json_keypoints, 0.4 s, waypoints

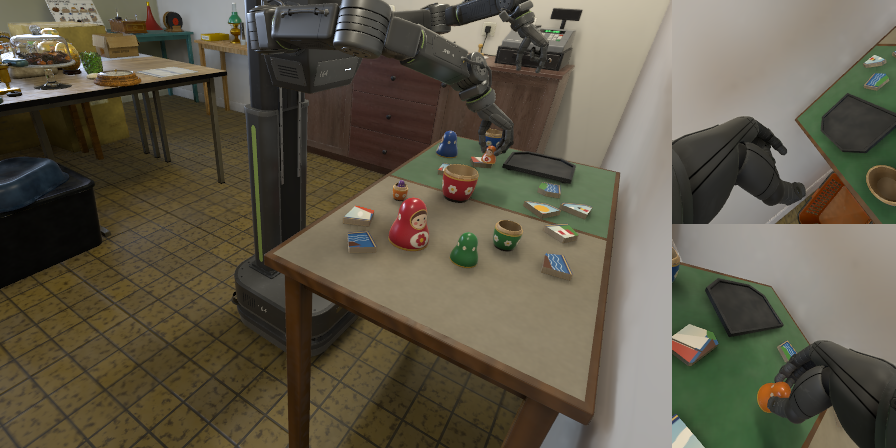R 586 30 891, 0 0 -100, 88 47 0, 17, tips 13 24 104, 18 53 105, 3 54 105, -10 48 102, -24 50 92. L 551 384 1042, 0 -1 -100, -100 -1 0, 26, tips 13 -13 105, 12 -66 105, 5 -36 62, -8 -34 55, -18 -33 50. Base. Camera 808 -953 1205, -49 71 -51, 81 59 5
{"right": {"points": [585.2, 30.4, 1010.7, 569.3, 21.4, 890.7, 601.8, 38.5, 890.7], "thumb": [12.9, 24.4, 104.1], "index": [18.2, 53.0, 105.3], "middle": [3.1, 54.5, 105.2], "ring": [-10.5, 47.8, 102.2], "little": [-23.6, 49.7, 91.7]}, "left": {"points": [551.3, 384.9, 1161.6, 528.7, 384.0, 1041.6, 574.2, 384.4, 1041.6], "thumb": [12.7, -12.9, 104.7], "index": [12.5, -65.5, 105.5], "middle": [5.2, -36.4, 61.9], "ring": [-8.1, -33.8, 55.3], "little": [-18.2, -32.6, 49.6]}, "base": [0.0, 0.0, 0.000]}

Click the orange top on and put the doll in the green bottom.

{"right": {"points": [545.8, -42.8, 1071.9, 536.4, -49.0, 952.0, 554.5, -37.5, 951.9], "thumb": [13.9, 39.4, 99.1], "index": [17.2, 43.9, 102.3], "middle": [3.2, 48.5, 103.2], "ring": [-10.5, 48.0, 102.2], "little": [-23.4, 50.4, 91.7]}, "left": {"points": [550.5, 384.0, 1161.8, 528.8, 383.8, 1041.6, 573.9, 384.0, 1041.9], "thumb": [13.1, -13.2, 104.6], "index": [12.9, -66.1, 105.5], "middle": [5.3, -36.4, 61.6], "ring": [-8.1, -33.9, 55.4], "little": [-17.9, -32.4, 48.9]}, "base": [0.2, 0.1, 0.001]}
